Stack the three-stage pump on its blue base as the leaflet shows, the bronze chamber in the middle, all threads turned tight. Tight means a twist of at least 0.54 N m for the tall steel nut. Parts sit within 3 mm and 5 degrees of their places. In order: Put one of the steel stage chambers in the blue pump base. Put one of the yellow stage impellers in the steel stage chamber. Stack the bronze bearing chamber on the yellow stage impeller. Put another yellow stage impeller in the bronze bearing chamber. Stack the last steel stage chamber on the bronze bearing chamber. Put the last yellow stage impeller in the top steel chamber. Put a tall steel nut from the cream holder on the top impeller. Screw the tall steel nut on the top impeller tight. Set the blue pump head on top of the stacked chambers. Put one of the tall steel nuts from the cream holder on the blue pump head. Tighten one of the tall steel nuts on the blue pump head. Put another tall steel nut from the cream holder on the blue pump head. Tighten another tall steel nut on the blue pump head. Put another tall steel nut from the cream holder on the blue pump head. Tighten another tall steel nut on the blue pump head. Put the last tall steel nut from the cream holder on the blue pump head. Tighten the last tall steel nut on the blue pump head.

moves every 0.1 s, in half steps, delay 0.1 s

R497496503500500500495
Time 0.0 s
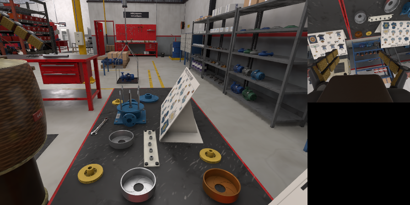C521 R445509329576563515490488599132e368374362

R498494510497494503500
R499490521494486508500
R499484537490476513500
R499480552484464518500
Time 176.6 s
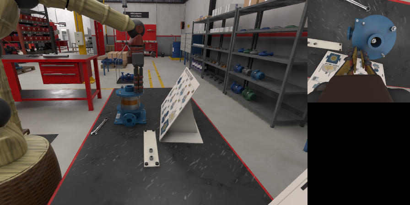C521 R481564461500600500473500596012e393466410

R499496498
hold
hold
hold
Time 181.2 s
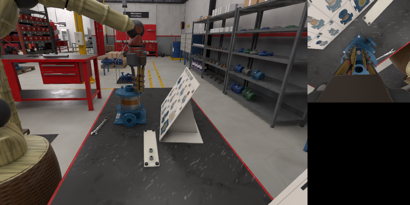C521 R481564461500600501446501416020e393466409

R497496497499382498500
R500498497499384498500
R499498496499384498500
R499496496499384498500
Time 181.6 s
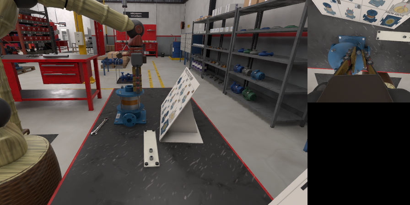C521 R481564461500600501528500404020e393466409

R499496498499384498500
R499496498497382500500
R499496498497382500500
R500496497499384498500
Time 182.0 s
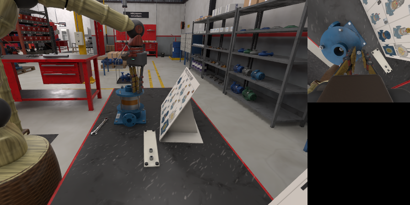C521 R481564460500600500591500459020e393466409

R500496497499384498500
R497496497499384498500
R499498498500382500500
R499498498500382500500
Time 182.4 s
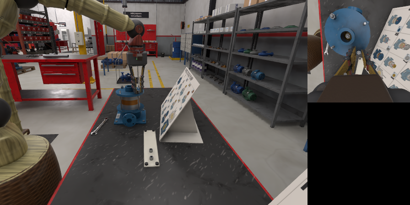C521 R481564460500600500591500541020e393466409

R499496498499384498500
R499496498499384498500
R497496500499384498500
R499496498499390498489
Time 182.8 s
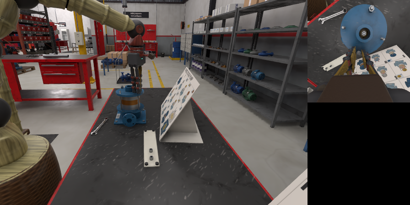C521 R481564461500600500529500596020e393466409

R499496498500420500500
R497496497500456500500
R497498497502482499500
hold
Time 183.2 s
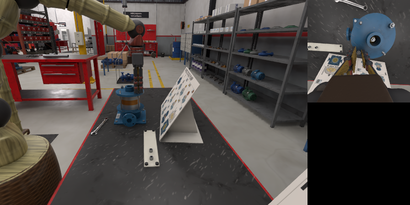C521 R481564461500600500480500598014e394467410

R497496497500500500500
hold
R497496497500500500496
hold
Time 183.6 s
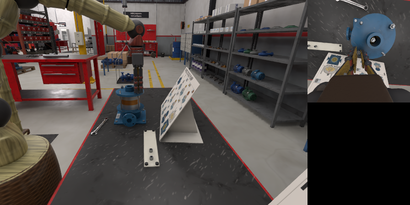C521 R481564461500600501479499598012e393466409

hold
R497496497500550500500
R497496497501598502500
R499496496501618502500
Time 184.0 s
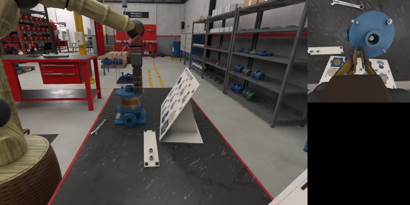C521 R481564461501600500502500600012e393466409

R497496497501618502500
R496496495501618502500
R496496495501618502500
R496496495501618502500
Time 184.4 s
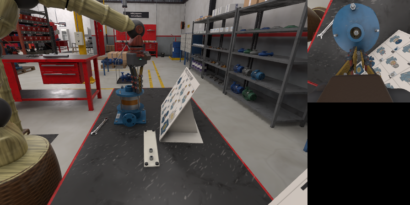C521 R481565461500600501577499564012e393466409

R496496495501620502500
R495496497501620502500
R495496497501618502500
R496496498501618502500
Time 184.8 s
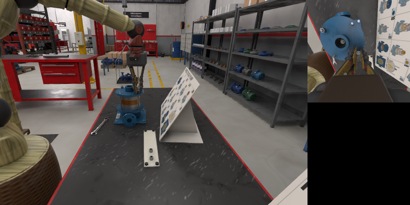C521 R481565460501600500598499482012e393466409

R496496498501620502500
R496496498503620500500
R496496498503618500500
R497496500504618502500
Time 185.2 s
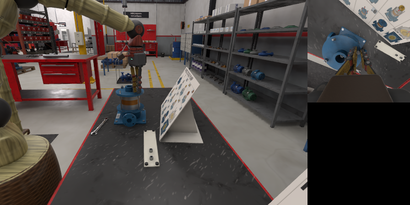C521 R481565460501600500550500413012e393466409

R497496500503618503500
R497496500503620500500
R497496500503620500500
R497496500503618500500
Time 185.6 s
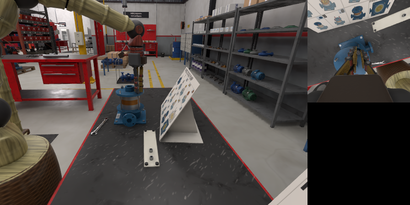C521 R481565460500600500466500406012e393466409

R498496501503618500500
R498496501503618500500
R500496500503620500500
R500496500503620500500
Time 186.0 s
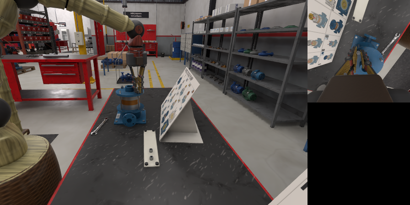C521 R481565461500600500406500465012e393466409

R500496500503618500500
R500496500503618500500
R500496497501612502510
R500496497501580502508
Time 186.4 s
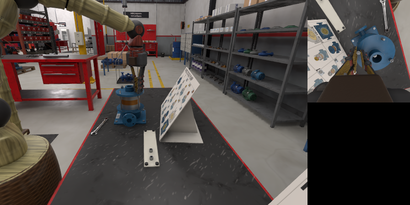C521 R481565461500600500413500549012e393466410

R500496497502544499500
R499496498502508499500
R497496497500480500500
R497496497499440498500
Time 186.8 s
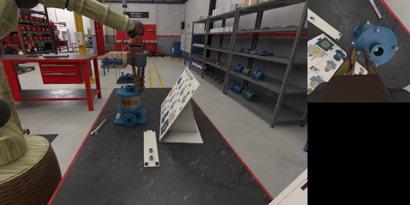C521 R481565461500600501427500569020e393466409

R497496497499404498500
R496496498499386498500
R499498498500384500500
R497498497500382500500
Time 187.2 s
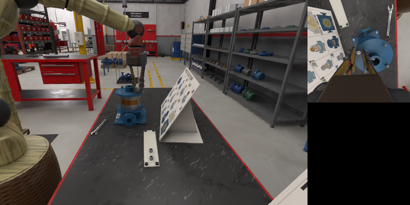C521 R481565461501600500400500507020e393466409

R497496497499382498500
R497496497499384498500
R497496497499384498500
R497496497499384498500
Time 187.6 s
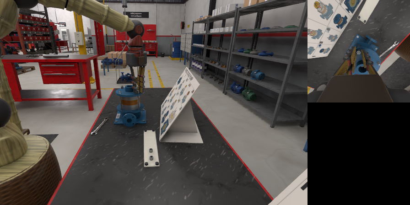C521 R481565461500600501429501430020e393466409

R497496497499382498500
R497496497499382498500
R497498497497384500500
R500496497497384500500
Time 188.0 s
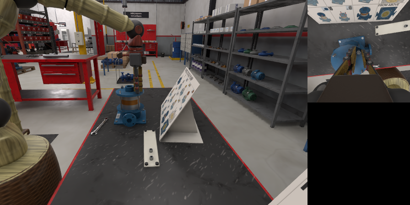C521 R481565461500600501507501400020e393466409

R500496497499384498500
R500496497500382500500
R497496497499382498500
R499496498499384498500
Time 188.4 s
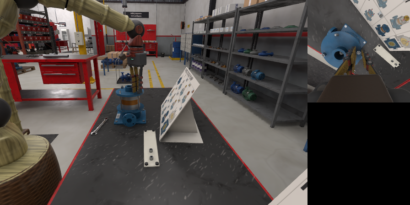C521 R481565460500600501580500440020e393466409

R497498497499384498500
R499498498499384498500
R499496498499382498500
R499496498499382498500
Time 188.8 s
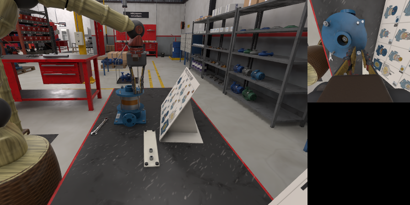C521 R481565461500600501598500520020e393466409

R499496498499384498500
R499496498499384498500
R499496498499384498500
R499498498499384498500
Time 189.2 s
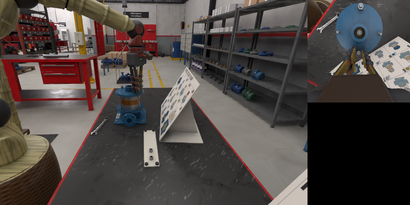C521 R481565461500600501549499587020e393466409

R499498498499390498489
R497496497500420500500
R497496497500456500500
R497496497500482500500
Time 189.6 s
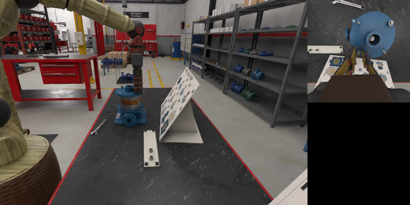C521 R481565461500600501484499599018e393466409

hold
hold
hold
R499496498500500500496
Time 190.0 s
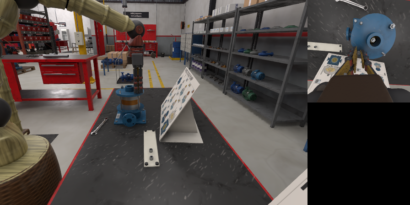C521 R481565461500600501480499598012e393466409

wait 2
R499496496500548500500
R499496496500596500500
R499496496500618500500
R499496496501620502500
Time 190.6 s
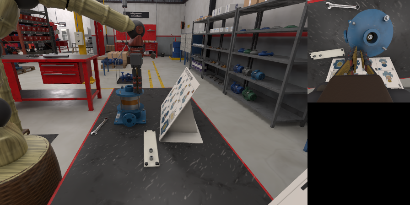C521 R481565461500600500513500599012e393466409

R499496496503620500500
R497496497501618502500
R497496497500618500500
R496496495501618502500
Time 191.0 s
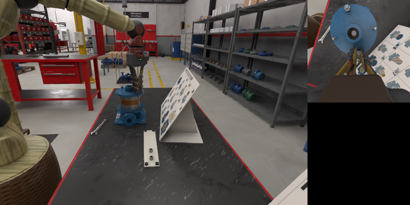C521 R481565461500600501584500554012e393466409

R496496495503618500500
R497496497501620502500
R496496498501620502500
R496496498501618502500
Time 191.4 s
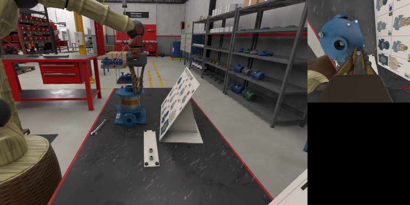C521 R481565460500600501596500471012e393466409

R496496498501618502500
R496496498503618500500
R496496498503618500500
R497496500503620500500
